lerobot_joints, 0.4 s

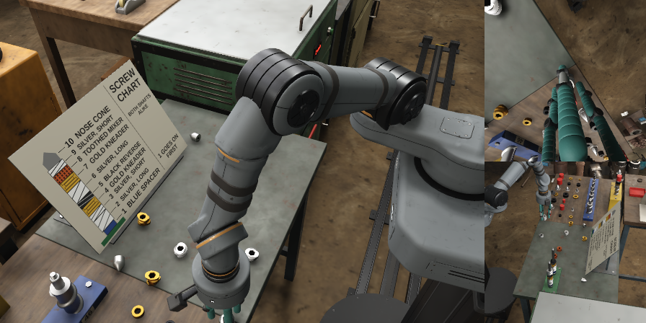R joints 12 -69 59 102 -6 22 139, 418 275 33, 0 -1 -100, -100 -3 0, 47. Torso joints 820. Base. Camera 265 612 841, 23 -67 -70, -95 -32 -1
{"j1.pos": 12.4, "j2.pos": -68.8, "j3.pos": 58.6, "j4.pos": 102.5, "j5.pos": -5.9, "j6.pos": 22.4, "j7.pos": 139.4, "grip.pos": 37, "t1.pos": 820.0, "forward.pos": 0.0, "left.pos": 0.0, "turn_left.pos": 0.0}

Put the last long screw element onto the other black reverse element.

{"j1.pos": 12.4, "j2.pos": -68.9, "j3.pos": 58.6, "j4.pos": 102.5, "j5.pos": -5.9, "j6.pos": 22.4, "j7.pos": 139.4, "grip.pos": 20, "t1.pos": 819.9, "forward.pos": 0.0, "left.pos": 0.0, "turn_left.pos": 0.0}
